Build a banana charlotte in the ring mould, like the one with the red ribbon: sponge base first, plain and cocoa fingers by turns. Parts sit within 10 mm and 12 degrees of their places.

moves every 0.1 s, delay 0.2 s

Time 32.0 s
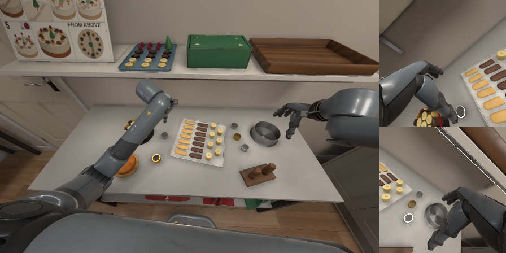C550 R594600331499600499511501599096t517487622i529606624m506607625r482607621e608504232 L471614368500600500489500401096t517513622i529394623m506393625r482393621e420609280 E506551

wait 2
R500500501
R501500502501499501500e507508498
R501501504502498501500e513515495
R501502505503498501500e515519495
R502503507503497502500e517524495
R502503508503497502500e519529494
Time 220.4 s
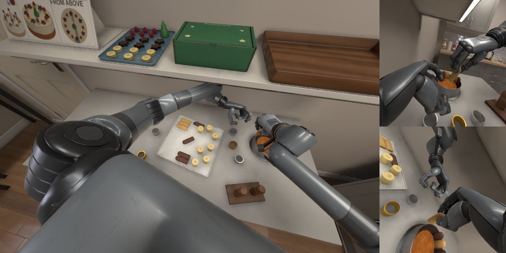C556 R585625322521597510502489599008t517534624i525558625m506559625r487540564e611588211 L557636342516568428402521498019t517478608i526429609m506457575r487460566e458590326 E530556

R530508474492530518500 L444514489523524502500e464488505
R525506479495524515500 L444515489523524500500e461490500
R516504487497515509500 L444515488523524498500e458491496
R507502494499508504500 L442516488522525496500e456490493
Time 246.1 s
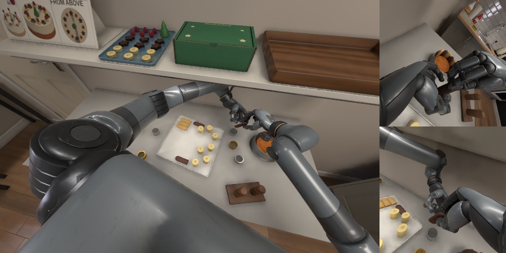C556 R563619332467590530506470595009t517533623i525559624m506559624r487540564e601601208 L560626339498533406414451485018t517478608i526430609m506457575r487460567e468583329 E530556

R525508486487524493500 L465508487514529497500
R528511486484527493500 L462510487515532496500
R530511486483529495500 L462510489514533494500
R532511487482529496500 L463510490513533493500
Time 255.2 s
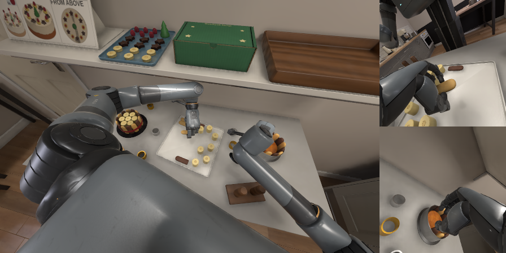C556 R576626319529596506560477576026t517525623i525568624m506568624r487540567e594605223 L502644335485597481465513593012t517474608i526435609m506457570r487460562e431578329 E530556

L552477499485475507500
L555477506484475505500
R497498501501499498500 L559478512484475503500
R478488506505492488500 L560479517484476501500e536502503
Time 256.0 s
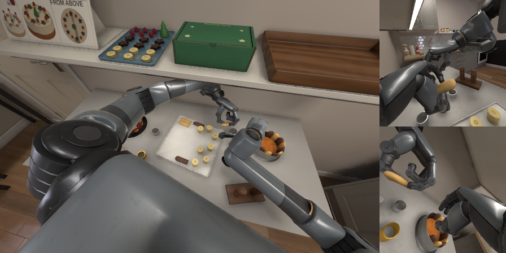C556 R564619323548585521540457581026t517525623i525568624m506568624r487540567e594603230 L549623337503574433414536536012t517474608i526435609m506457570r487460562e458582331 E530556

R456494512516482478500e496492521
R471498508512487485500e497495514
R484500505507492493500e499497508 L500501501500499500500
R493500502503496497500
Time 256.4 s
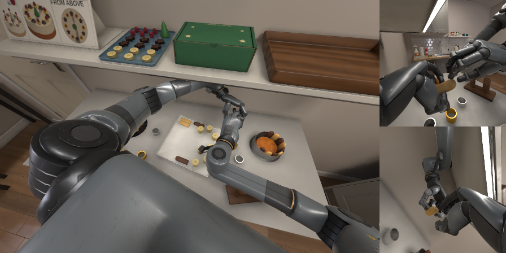C556 R544614330564553556496430571026t517525623i525568624m506568624r487540567e592600240 L553622339507572431412537530012t517474608i526435609m506457570r487460562e460582331 E530556

hold
hold
hold
R503502502t500503500i500499500m500498500
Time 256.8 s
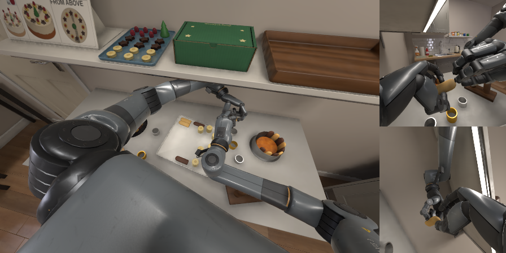C556 R542613331563550559492428569026t517525623i525568624m506568624r487540567e592599241 L553622339507572431412537529012t517474608i526435609m506457570r487460562e460582331 E530556

R505504505500501501500t500502500i500501500m500500501
R509506508t500503499i500499500m500499500r500500498
R510507509499500500500t500502500i500497500m500497500r500500501
R509506508t500502500i500499500m500498500r500500499
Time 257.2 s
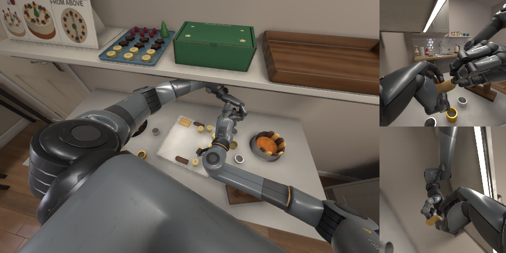C556 R545616333563551559493429570023t517528623i525568624m506568625r487540566e593599240 L553622339507572431412537530012t517474608i526435609m506457570r487460562e460582331 E530556

R507504506m500499500r500500498
Rt500499500r500500501
Rt500501500i500499500m500498500r500501500
Rt500500501m500499500r500500502
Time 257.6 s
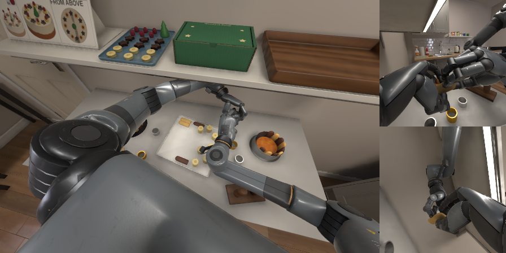C556 R548617335563551558493429570021t517529623i525567624m506566624r487540565e593599240 L553622339507572431412537530012t517474608i526435609m506457570r487460562e460582331 E530556

Rt500502500i500500501r500500501
Rt500503499i500499500m500499499r500500499
Rt500499500m500500501r500499500
Rt500502500i500496500m500498500r500500501
Rt500503500i500496500m500496500r500500501
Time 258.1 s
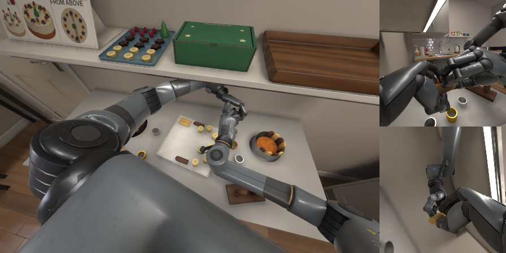C556 R548617335563551558493429570017t517531623i525565624m506564624r487540566e594599240 L553622339507572431412537530012t517474608i526435609m506457570r487460562e460582331 E530556

Rt500504500i500495500m500494500
Rt500504500i500495500m500495500
Rt500503500i500495500m500495500
Rt500499500i500495500m500494500
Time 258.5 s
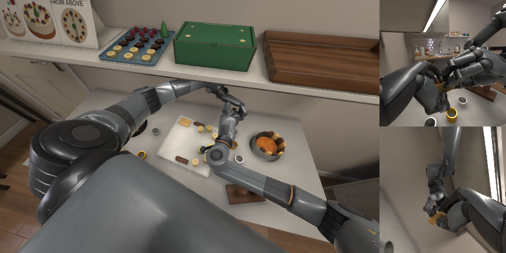C556 R548617335563551558493429570009t517534623i525560625m506559625r487540567e594599240 L553622339507572431412537530012t517474608i526435609m506457570r487460562e460582331 E530556

Rt500502499i500499499m500499499r500500499
Rr500500498
Rt500504499r500500497
hold
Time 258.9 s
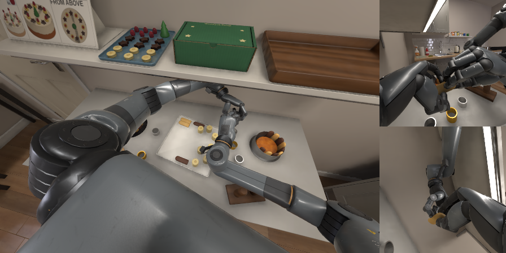C556 R548617335563551558493429570009t517533623i525559624m506558624r487540566e594599240 L553622339507572431412537530012t517474608i526435609m506457570r487460562e460582331 E530556

hold
Li500501500
Lt500501500i500501500
Li500499500
Lt500502500i500498500
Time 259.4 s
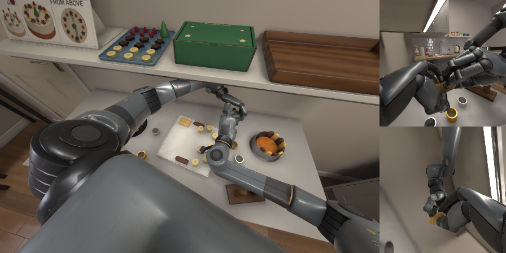C556 R548617335563551558493429570009t517533623i525559624m506558624r487540564e594599240 L553622339507572431412537530012t517474608i526435609m506457570r487460562e460582331 E530556

Lt500503500i500497500
Lt500503500i500497500
Li500497500m500500502r500500501
Lm500500503r500500503
